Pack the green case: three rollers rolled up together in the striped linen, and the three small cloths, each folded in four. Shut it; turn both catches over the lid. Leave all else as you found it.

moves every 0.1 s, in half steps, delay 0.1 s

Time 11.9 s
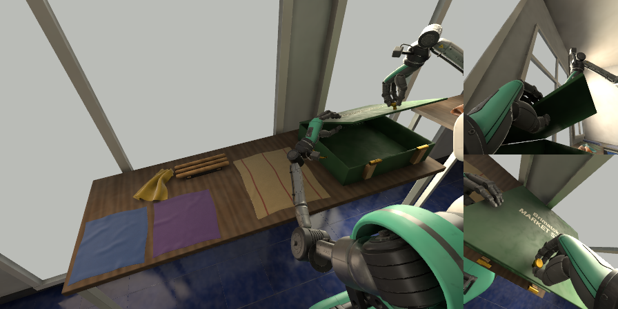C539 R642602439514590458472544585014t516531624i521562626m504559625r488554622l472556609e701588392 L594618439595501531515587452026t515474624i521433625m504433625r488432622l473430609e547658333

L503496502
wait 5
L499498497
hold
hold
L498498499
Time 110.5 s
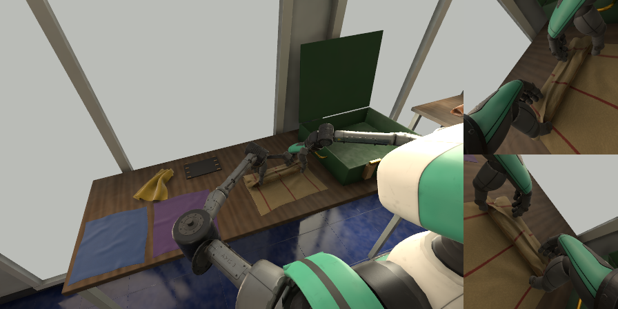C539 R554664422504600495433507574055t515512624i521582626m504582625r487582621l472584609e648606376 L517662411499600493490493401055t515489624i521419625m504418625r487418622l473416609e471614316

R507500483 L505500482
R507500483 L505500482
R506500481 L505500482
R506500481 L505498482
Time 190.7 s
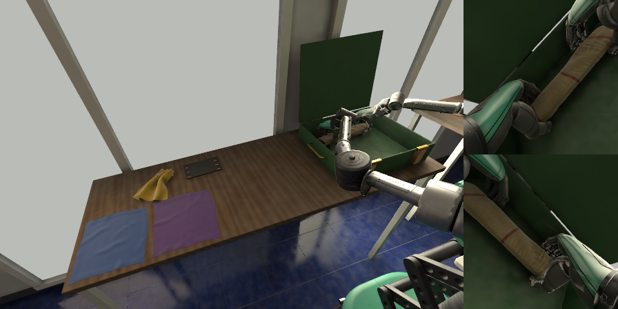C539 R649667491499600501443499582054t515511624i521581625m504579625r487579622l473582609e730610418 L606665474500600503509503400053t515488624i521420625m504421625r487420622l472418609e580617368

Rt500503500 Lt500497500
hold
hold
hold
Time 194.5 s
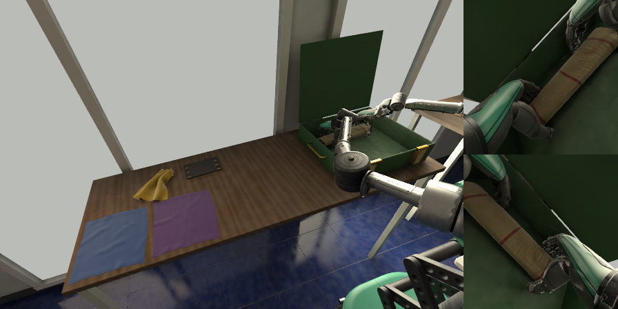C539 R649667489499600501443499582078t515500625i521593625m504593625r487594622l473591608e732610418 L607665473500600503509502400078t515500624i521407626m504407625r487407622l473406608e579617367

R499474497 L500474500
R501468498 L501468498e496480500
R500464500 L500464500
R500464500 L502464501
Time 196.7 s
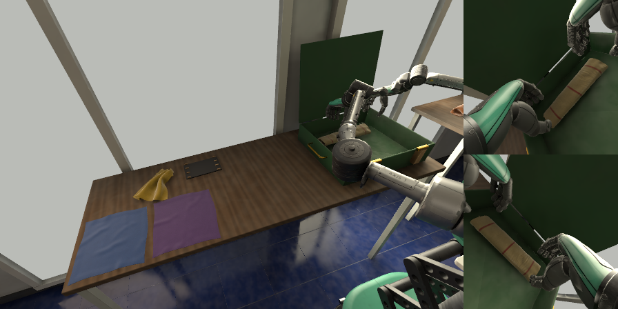C539 R652634477499600501444499583047t515514625i521577626m504577625r487578622l472579609e743596417 L610632463500600502507502400046t515484624i521423626m504423625r487423622l472421609e572603363

R522486413498502499500t500502500i500499500 L527486421t500499500i500501500m500501500
R520486421t500504500i500497500 L524488426i500499500
R516490431t500500501i500501500 L521490436498502499500
R512492447t500500499i500501500 L516492452
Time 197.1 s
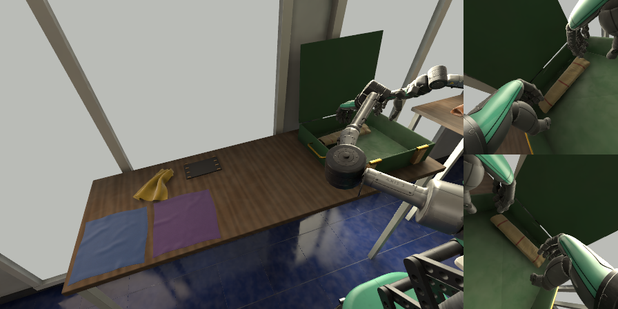C539 R656631461499600502445498584043t515518625i521575626m504576625r487577622l472579609e752595415 L615628448500600502507502400042t515482624i521425625m504424625r487423622l472421609e566603356

R507496463t500499500 L513494466
R505498480 L508498482
hold
hold
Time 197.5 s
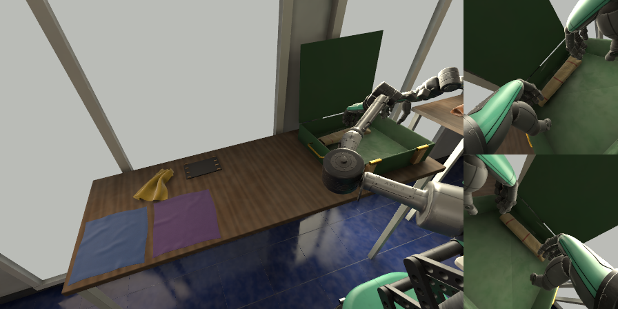C539 R658630454500600501445499584044t515517625i521576626m504576625r487577622l472579609e754594414 L617628442500600502506502400043t515482624i521424625m504424625r487423622l472421609e564603354

hold
R498498499 L500498500
hold
hold
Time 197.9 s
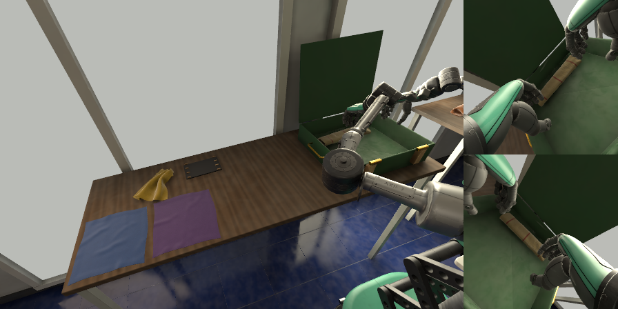C539 R657630454500600501445499584044t515517625i521576626m504576625r487577622l472579609e754594414 L617628442500600502506502400043t515482624i521424625m504424625r487423622l472421609e564603354

L500498500
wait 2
B500501500
B500504500
R500500500 B499508500
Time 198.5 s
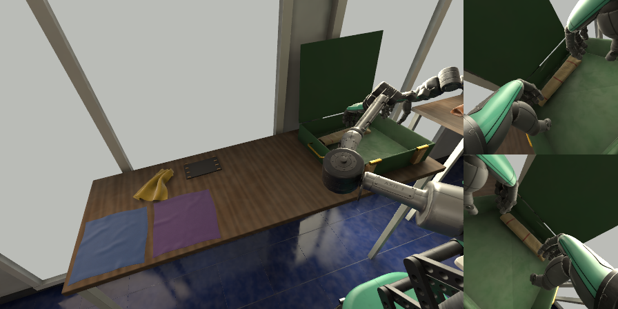C539 R657630454500600501445499584044t515517625i521576626m504576625r487577622l472579609e754594414 L617627442500600502506502400043t515482624i521424625m504424625r487423622l472421609e564603354

B499513500
B499518500
B499524500
B498528500
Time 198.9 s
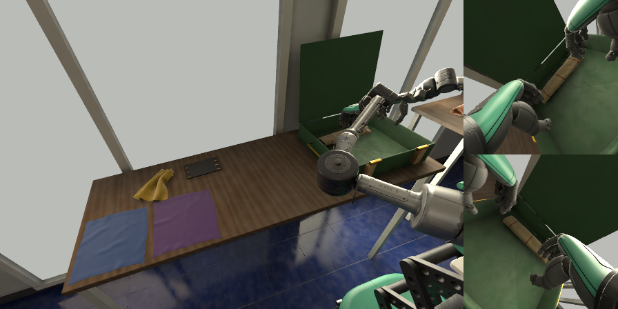C539 R651630452499600501445499584044t515517625i521576626m504576625r487577622l472579609e747594411 L611627439500600502506502400043t515482624i521424625m504424625r487423622l472421609e557603351

B498532501
B498536501
B498541500
B497545500
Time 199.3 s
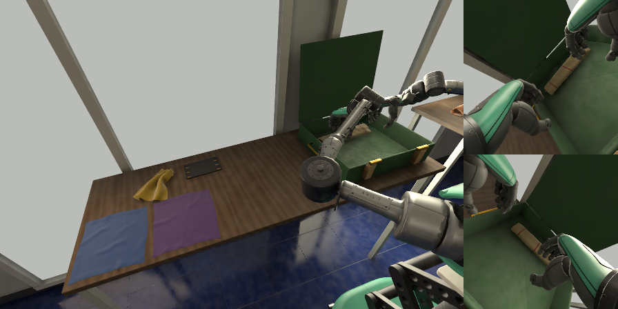C539 R640630447499600501445499583044t515517625i521576626m504576625r487577622l472579609e738594408 L599627435500600502506502400043t515482624i521424625m504424625r487423622l472421609e548603348

B497548501
B497551501
B497555500
B496558500
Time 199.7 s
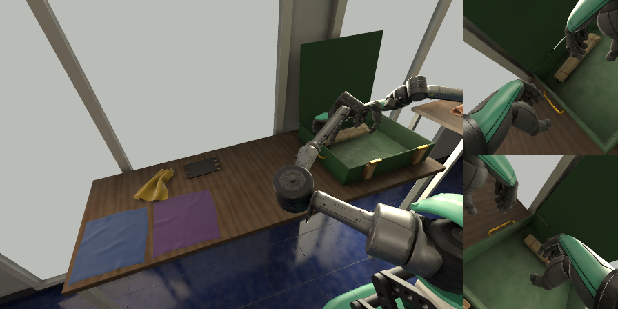C539 R618630439500600501445499583044t515517625i521576626m504576625r487577622l472579609e715594399 L578627426500600502506502400043t515482624i521424625m504424625r487423622l472421609e525603338

B496561501
B496563501
B496566501
B496567500
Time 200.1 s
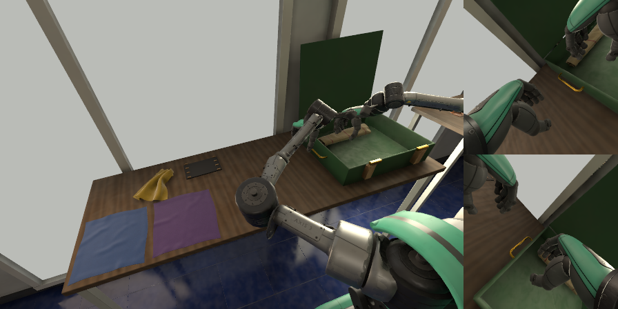C539 R598630430500600501445499583044t515517625i521576626m504576625r487577622l472579609e697594392 L557627418500600502506502400043t515482624i521424625m504424625r487423622l472421609e508603331

B496569500
B496570500
B495571501
B495571501
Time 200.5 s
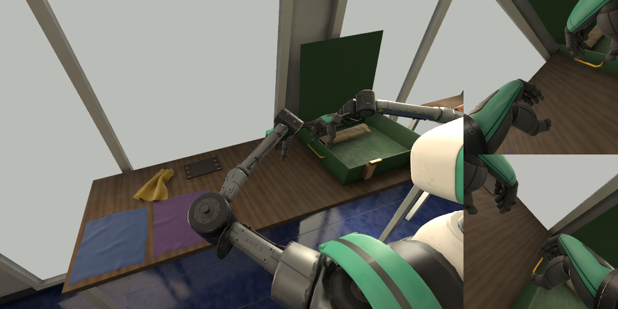C539 R568630419500600501445499583044t515517625i521576626m504576625r487577622l472579609e665594379 L528627406500600502506502400043t515482624i521424625m504424625r487423622l472421609e476603318

B496571501
B496571501
B496571501
B495571501
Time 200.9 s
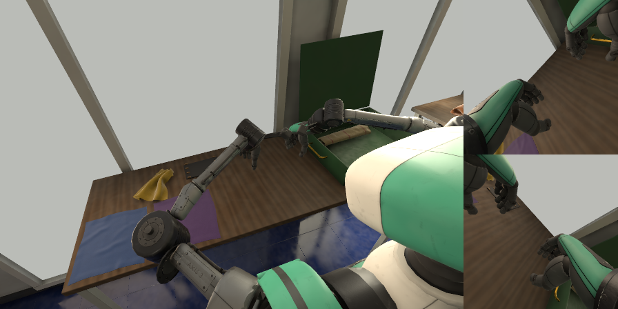C539 R545630409500600501444499583044t515517625i521576626m504576625r487577622l472579609e645594371 L505628396500600502507502400043t515482624i521424625m504424625r487423622l472421609e456603310

B496569500
B496568500
B496566501
B496564501
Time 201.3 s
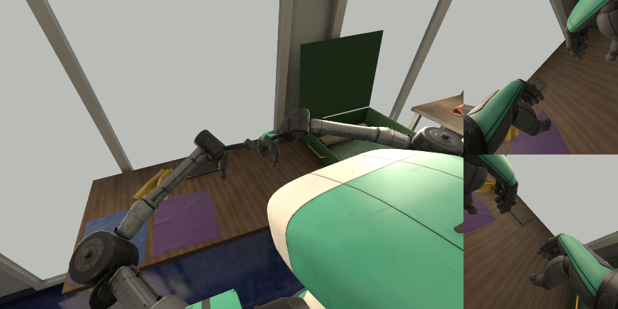C539 R516630397500600501444499583044t515517625i521576626m504576625r487577622l472579609e613594358 L476627384500600502507502400043t515482624i521424625m504424625r487423622l472421609e423603296

B496561501
B497558500
B496555501
B497552500
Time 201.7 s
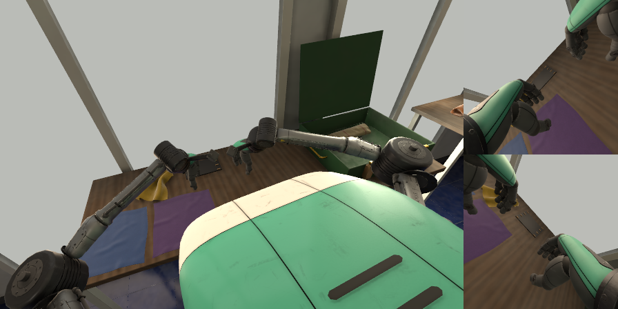C539 R493630388500600501444499583044t515517625i521576626m504576625r487577622l472579609e591594349 L453627375500600502507502400043t515482624i521424625m504424625r487423622l472421609e402603287

B497550501
B498546500
B497542501
B497537500
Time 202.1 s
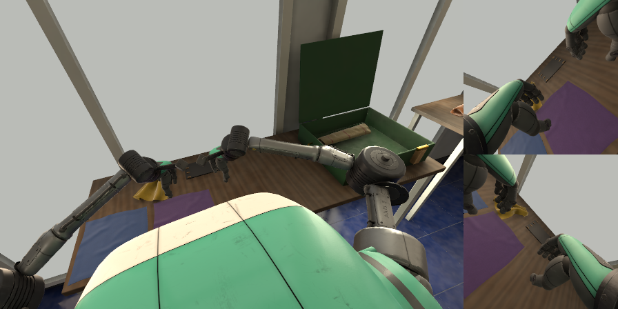C539 R476630381500600501444499583044t515517625i521576626m504576625r487577622l472579609e573594342 L435628368500600502507502400043t515482624i521424625m504424625r487423622l472421609e384603280

B498533500
B499528500
B499524501
L501500503 B498519500
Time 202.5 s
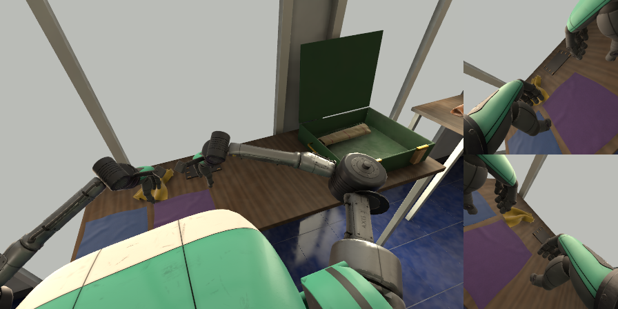C539 R466630377500600501444499583044t515517625i521577626m504576625r487577622l472579609e564594338 L426627364500600502507502400043t515482624i521424625m504424625r487423622l472421609e375603276

B499515500
B499510500
hold
hold
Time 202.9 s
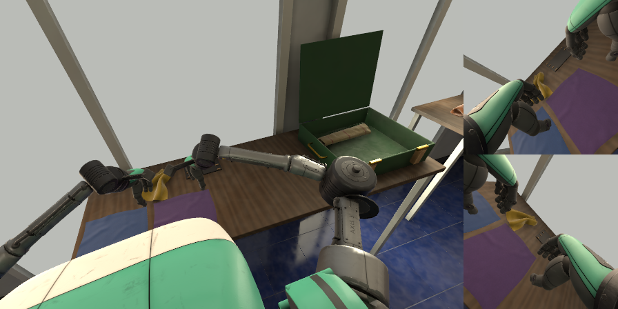C539 R460630374500600501444499583044t515517625i521577626m504576625r487577622l472579609e558594336 L420627362500600502507502400043t515482624i521424625m504424625r487423622l472421609e369603273

hold
hold
hold
hold
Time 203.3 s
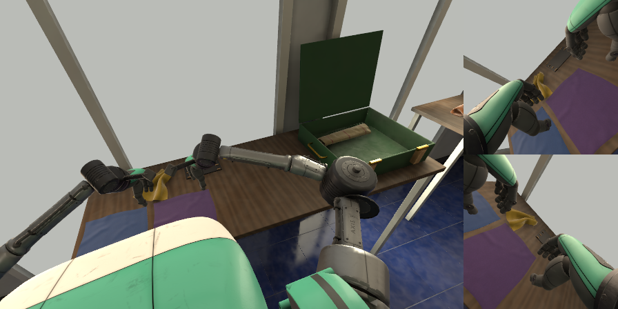C539 R461630375500600501444499583044t515517625i521577626m504576625r487577622l472579609e558594336 L421627362500600502507502400043t515482624i521424625m504424625r487423622l472421609e369603273

hold
hold
R500514500 L502514501
R500532500 L502532501
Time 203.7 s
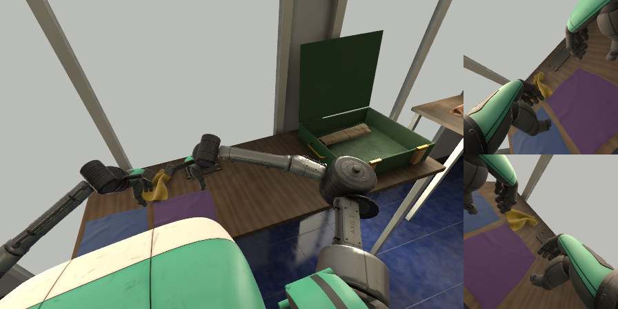C539 R461630375500600501444499583044t515517625i521577626m504576625r487577622l472579609e558594336 L421627362500600502507502400043t515482624i521424625m504424625r487423622l472421609e369603273

R500556500 L499556502
R498568499 L500568504
R498576499500502500500 L500578504500502500500
R498578499 L502578504
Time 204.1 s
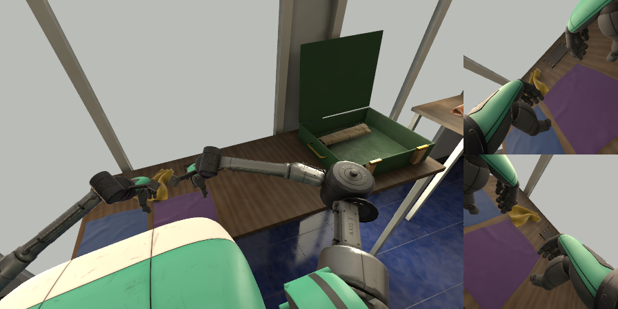C539 R461643375500600501444499583044t515517625i521577626m504576625r487577622l472579609e559600336 L421641363500600501507501400043t515482624i521424625m504424625r487423622l472421609e369609272

R500578500 L501578503
R500578500 L502576504e501524494
R500570500 L501570503
R498560499 L501560503502502501500
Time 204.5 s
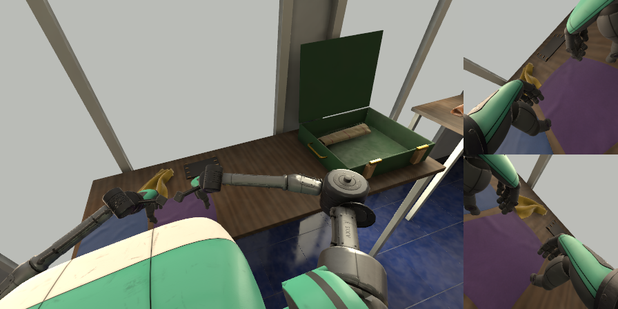C539 R461659375500600500444500583044t515517625i521577626m504576625r487577622l472579609e558606336 L421656364500600501506501400043t515482624i521424625m504424625r487423622l472421609e369615271

R498546499500502500500 L502548501
R500532500 L502532501
R500516500 L500516500
hold
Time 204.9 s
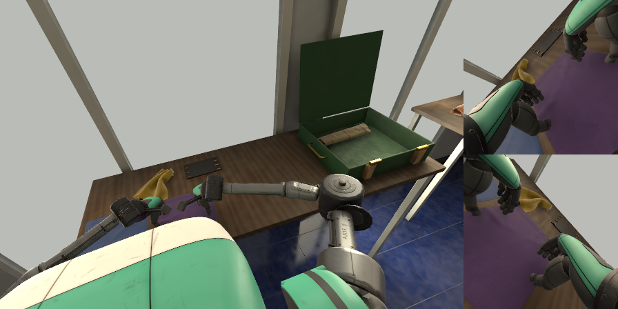C539 R460666375500600500445500584044t515517625i521577626m504576625r487577622l472579609e558609335 L421664364500600502505502400043t515482624i521424625m504424625r487423622l472421609e370618271

L500500500
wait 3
R500502500 L501502498
R500506500 L501504498
R500510500 L500510500
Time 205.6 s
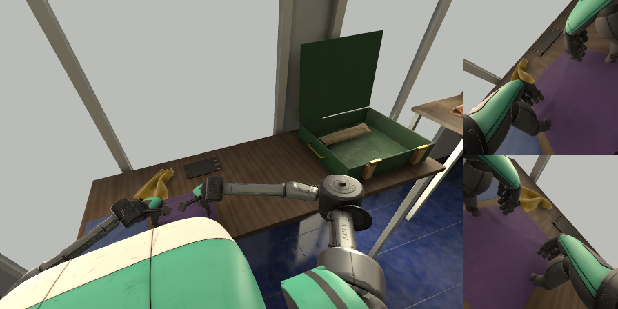C539 R460666375500600500445500584044t515517625i521577626m504576625r487577622l472579609e558609336 L421664364500600502505502400043t515482624i521424625m504424625r487423622l472421609e370618271

R500512500 L500512500
R500512500 L500514500
R500512500 L500512500
R500512500 L500512500
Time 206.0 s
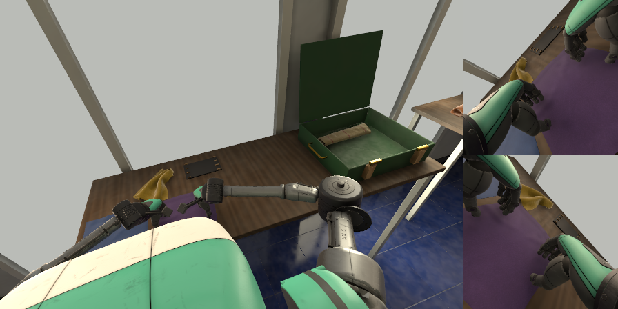C539 R460668375500600500445500584044t515517625i521577626m504576625r487577622l472579609e558610335 L421666364500600502506502400043t515482624i521424625m504424625r487423622l472421609e370619270

R501512498 L501510498
R501508498 L501508498
R501506498 L500506500
hold
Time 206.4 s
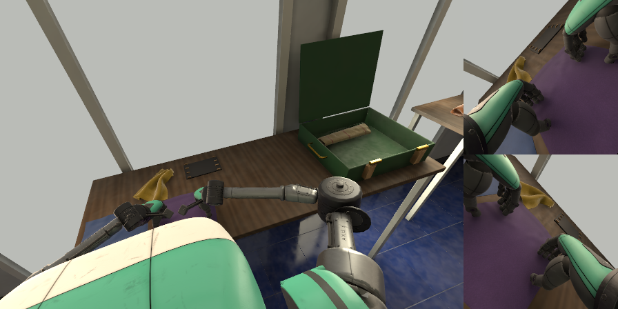C539 R460670375500600501445499584044t515517625i521577626m504576625r487577622l472579609e557610335 L421668364500600502505502400043t515482624i521424625m504424625r487423622l472421609e370620270

hold
Lt501501500
R500508500502500501500 L498506499
hold
Lm500499500
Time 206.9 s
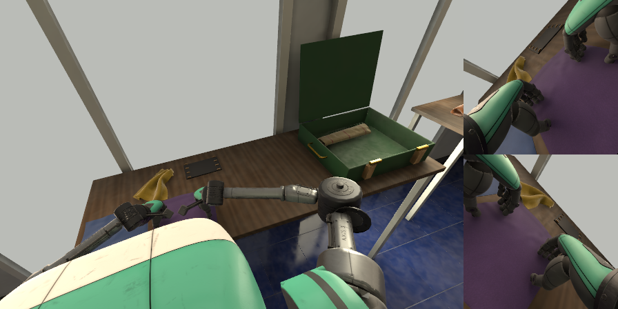C539 R460670375499600501445499584044t515517625i521577626m504576625r487577622l472579609e557610335 L421668364500600502505502400043t515482624i521424625m504424625r487423622l472421609e370620270

Rt501500500 L500506500
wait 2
Rt501505500i500494500m500495500r500494500l500495500 Lt501496500i500505500m500505500r500505500l500505500
Rt500505500
Ri500494500m500495500r500494500l500495500 Li500505500m500505500r500505500l500506500
Rt501505500i500496500m500496500r500496500l500496500 Lt500496500i500504500m500504500r500504500l500504500
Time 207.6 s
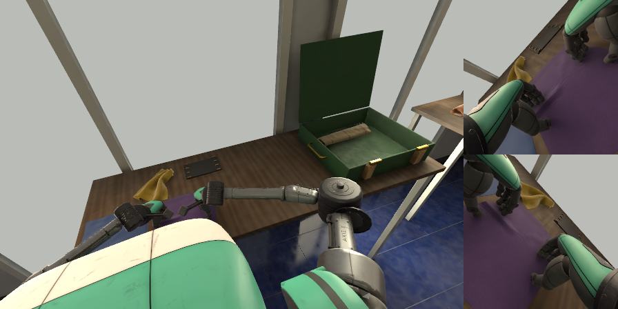C539 R460670374499600501445499584038t514519624i521571626m504572625r487572622l472574609e557611335 L421668364500600502505502400037t515480624i521428625m504428625r487428622l472425609e370620270

Rt501505500 Lt500496500l500503500
Rt501505500 Lt500496500
Rt501502500i500498500r500498500l500498500 Lt501500500r500502500l500502500
Rt501512498i500493499m500497500r500494500l500493500 Lt501490498i500506498m500503499r500506500l500506500
Rt502520495i500489497m500495498r500494500 Lt502480495i500511497m500505498
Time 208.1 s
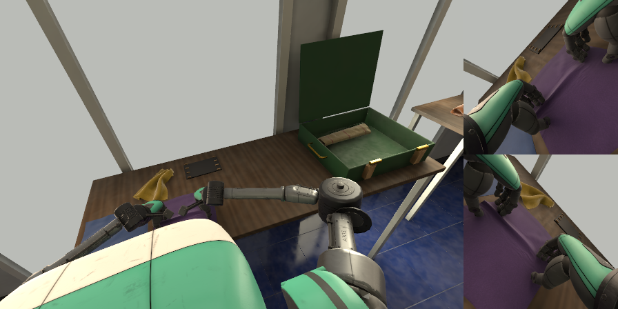C539 R460670374499600501445499584032t515521625i521567626m504568625r487568622l472570609e557611335 L421668364500600502505502400032t515478624i521431625m504431625r487432622l472430609e370620270

Rt502519495i500490497m500495498r500495500l501495500 Lt502478494i500511497m500506498
Rt501508498i500496499m500497499r500496500l501496500 Lt501488497i500507499m500504500r500503500l500503500
Rt500497502i500501501m500499501 Lt499513504i500491502m500495502r500495500l500495500
Rt499493503r500497500l500497500 Li500488503m500492503r500494500
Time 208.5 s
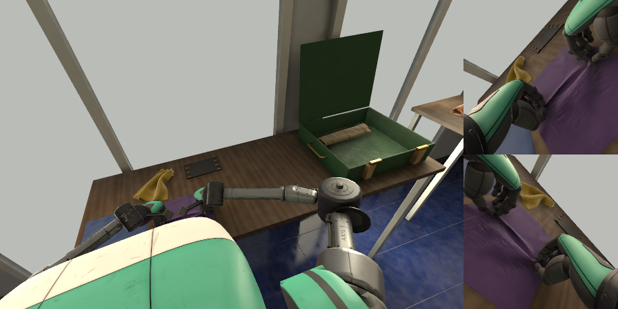C539 R460671375499600501445499584006t516539620i521557623m504563623r487561622l473563609e557611335 L421669364500600502505502400004t516458620i521441623m504438623r487437622l472435609e370620270

Rt499494502r500497500l500498500 Li500487503m500492503
Ri500501501m500499501r500497500l500497500 Lt499507502i500492502m500495502
Rt499495502 Lt500505501i500495501m500496501
R499500502 L499500502500500500500t500504501
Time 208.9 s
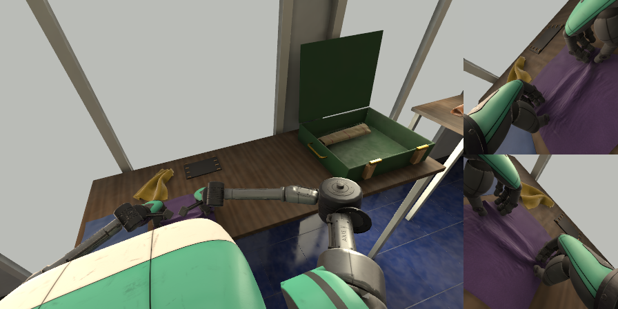C539 R460671374499600502445498584011t516534622i521559624m504562625r487557622l473559609e558611335 L421668364500600503505503400028t515473624i521429626m504431626r487431622l473430609e370620270

Rt500497501m500499500r500499500l500499500 Lt500504500
Rt500498500i500499500r500498500l500499500 Li501499500m500499500
Rt500499500m500499500 L500502500t499503500i500503499m500501500
Rm500499500l500499500 Li500504500
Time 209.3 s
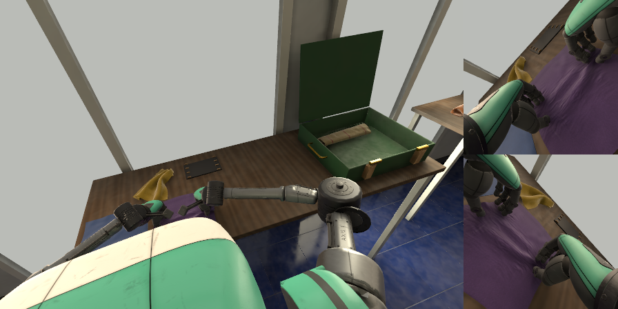C539 R460670375499600501445499584013t515532623i521559625m504561625r487555622l473558609e557611335 L421668364500600503505503400032t515476624i521428626m504429626r487431622l473429609e370620270

Li500504500m500501500
Lm500501500
R501506498t500498501 L501506498t500501500i500501499m500502499
R503510499 L499510497
Lt500500501
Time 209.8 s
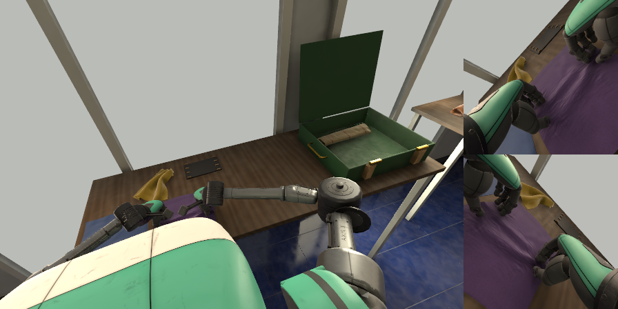C539 R460670375499600501445498584012t515532623i521558625m504561625r487555622l472557609e557611335 L421668364500600503506503400030t515476624i521432626m504431626r487431622l473429609e370620270

L499510497
L500510500500500500500
hold
Rl500499500
Lt500495500i500504500m500504500r500505500l500505500
hold
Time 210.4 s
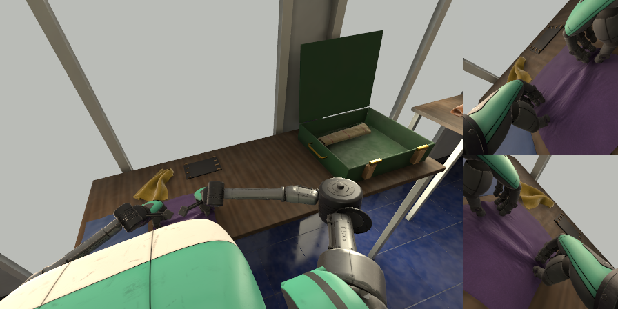C539 R460670374499600501445498584011t516533623i521558625m504561625r487555622l472556609e557611335 L421668364500600503505503400027t515474625i521432625m504432625r487431622l473430609e370620270

Li500504500m500504500r500505500l500505500
Lt501494499m500501500r500504500l500504500
Lt502483495i500507498m500503499r500504500l500504500
Lt503475491i499511496m500506498
